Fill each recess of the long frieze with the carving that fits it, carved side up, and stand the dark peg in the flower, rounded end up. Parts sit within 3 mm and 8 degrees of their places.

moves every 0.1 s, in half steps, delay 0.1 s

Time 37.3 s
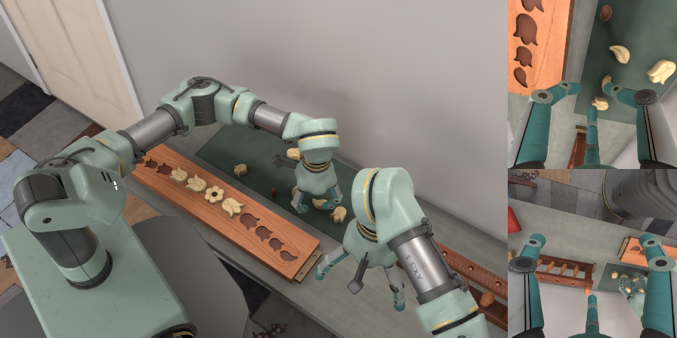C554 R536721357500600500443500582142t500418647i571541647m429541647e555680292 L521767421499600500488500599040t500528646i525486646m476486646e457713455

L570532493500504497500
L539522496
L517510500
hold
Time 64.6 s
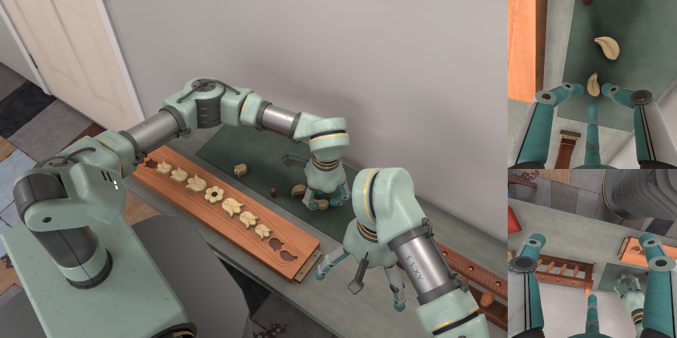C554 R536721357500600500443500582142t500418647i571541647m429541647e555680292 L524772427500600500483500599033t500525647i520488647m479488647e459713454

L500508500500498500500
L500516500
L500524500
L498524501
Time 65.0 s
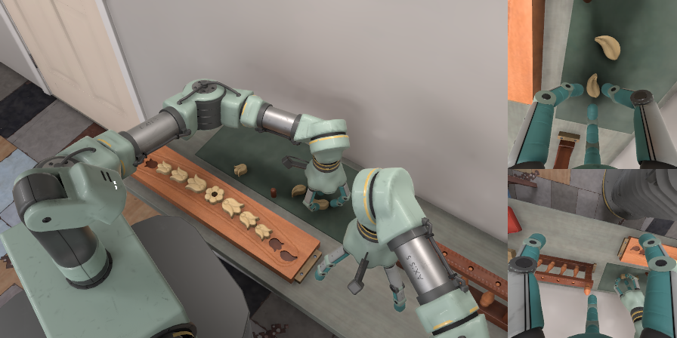C554 R536721357500600500443500582142t500418647i571541647m429541647e555680292 L525775427499600500483500598033t500525647i520488647m479488647e459714453

L497520500
L497512500
hold
hold
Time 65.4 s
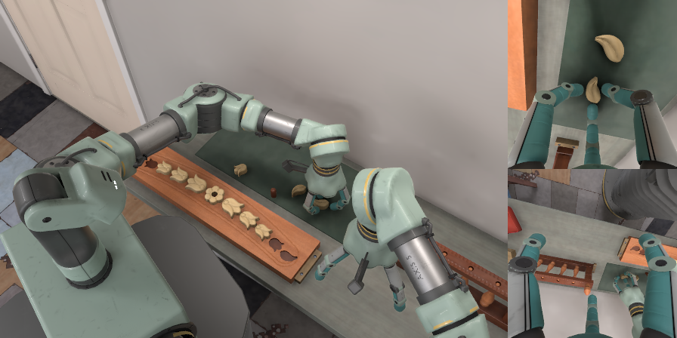C554 R536721357500600500443500582142t500418647i571541647m429541647e555680292 L525778427499600500483500598033t500525647i520488647m479488647e459716452

hold
L497498500t500494500i496503500m505502500
hold
L497500500t500494500i496503500m505502500
Lt500494500i495503500m505503500
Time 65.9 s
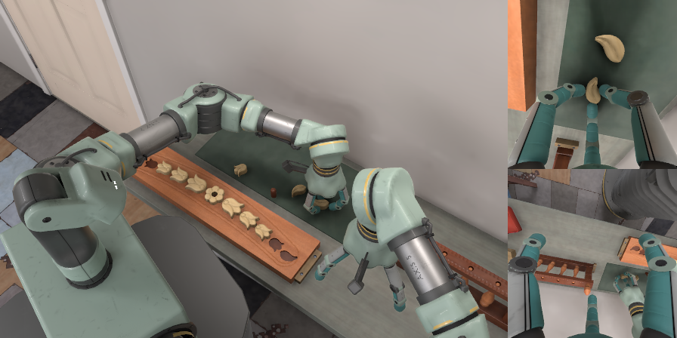C554 R536721357500600500443500582142t500418647i571541647m429541647e555680292 L525778427499600500483500598024t500519647i517490647m483490647e459716452

Li495503500m505503500
Lt500499499i500500499m505503500
Lt500495497i495503497m504503497
Lt500493497i493504496m506504496
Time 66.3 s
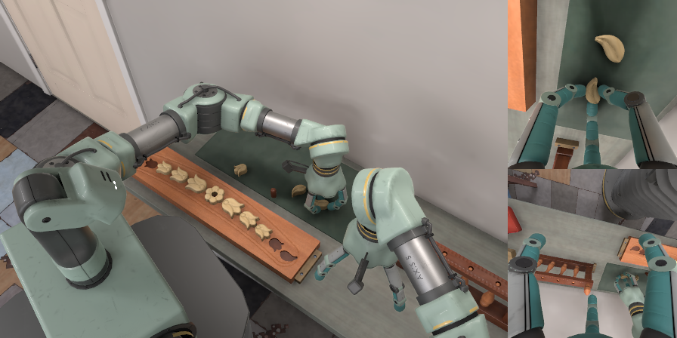C554 R536721356500600500443500582142t500418647i571541647m429541647e555680292 L525778427500600500483500598021t500518647i517490647m485491648e459716452

Lt500494498i494504498m503502497
Lt500495498
R496498501500498500500t500508500i493496500m507496500 L496492501i496504498m504503498
R496500505500494500500t500512500i490494500m510494500 L493486500500502500500
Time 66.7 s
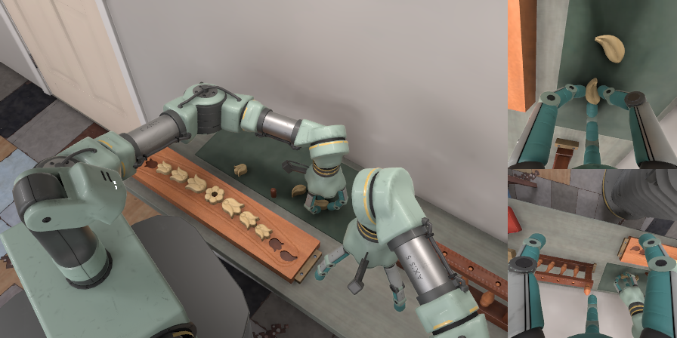C554 R536721357500600500442500582142t500420647i569540647m431540647e555680292 L525778427499600500483500598020t500517647i516490647m485491647e459716452

R492508519500484500500t500511500i490494500m510494500 L478472507500506500500
R486520538500470500500t500509499i491495499m509495499 L454454515499510498500
R478532561500458500500t500506500i491495500m509495500 L425442523499512498500
R469544583500452500500t500505500i491495500m509495500 L398436531500514500500
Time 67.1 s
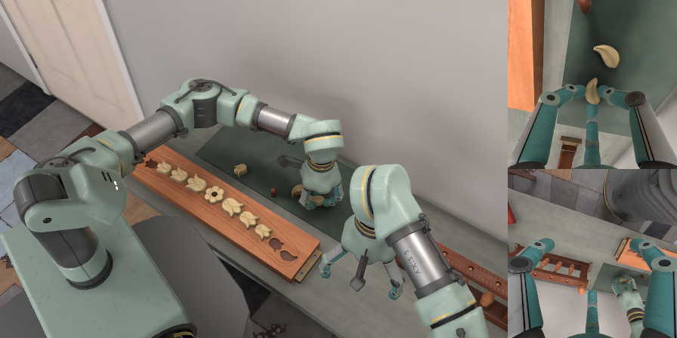C554 R535723360499600500434500575118t500432647i558533647m442533647e555681295 L521773429500600500486500599020t500517647i516490647m485491647e457714455

R466552598500450500500t500505500i490494500m510494500 L383440534500514500500
R463556605502450499500t500507500i490494500m510494500 L376452537500516500500i495504497
R466558605502452499500t500508500i490494500m510494500 L374468539500516500500t500495498i494505497m505503498
R466558605502450499500t500508500i490494500m510494500 L373482537498516501500t500494498
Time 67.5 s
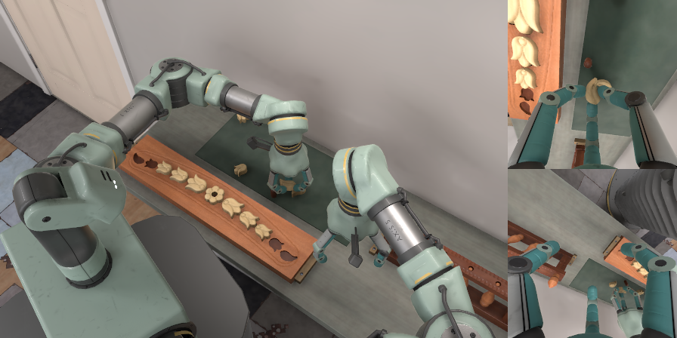C554 R530731376499600499416500554096t500439647i547527647m453527647e555684309 L502765435501600500494500600020t500517647i516490647m485491647e442709466

R465560603502450499500t500508500i490494500m510494500 L373490537500516503500
R465560603500450500500t500508500i490494500m510494500 L373496537500516503500
R465558603502450499500t500509500i489494500m511494500 L373496537501516502500
R466558605502450499500t500510500i489494500m511494500 L373498537500514500500
